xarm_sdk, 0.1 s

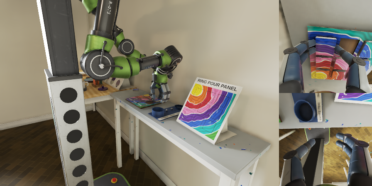R 314 -166 154, 0 0 -100, 6 -100 0, 55, tips 0 -37 145, 12 36 147, -12 36 147. L 527 102 30, 1 -1 -100, -100 1 -1, 47, tips 0 32 145, 12 -33 147, -12 -32 147. Base. Camera -198 -737 420, 53 79 -30, 83 -56 0
right.set_servo_cartesian([313.7, -165.7, 153.6, -179.8, -0.1, 3.2])
right.set_gripper_position(371)
right.move_thumb(0.0, -36.6, 144.9)
right.move_index(11.5, 35.6, 146.7)
right.move_middle(-11.5, 35.6, 146.7)
left.set_servo_cartesian([526.8, 102.2, 29.9, -179.5, -0.7, -90.4])
left.set_gripper_position(319)
left.move_thumb(0.0, 32.0, 145.0)
left.move_index(11.5, -32.6, 146.7)
left.move_middle(-11.5, -32.4, 146.7)
base.move(0.0, 0.0, 0.0)

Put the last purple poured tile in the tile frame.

right.set_servo_cartesian([313.5, -165.7, 153.7, -179.9, -0.1, 3.2])
right.set_gripper_position(375)
right.move_thumb(0.0, -36.2, 145.0)
right.move_index(11.5, 35.9, 146.7)
right.move_middle(-11.5, 35.9, 146.7)
left.set_servo_cartesian([527.1, 102.2, 26.0, -179.5, -0.7, -90.4])
left.set_gripper_position(220)
left.move_thumb(0.0, 23.1, 143.1)
left.move_index(11.5, -24.8, 145.0)
left.move_middle(-11.5, -24.7, 145.0)
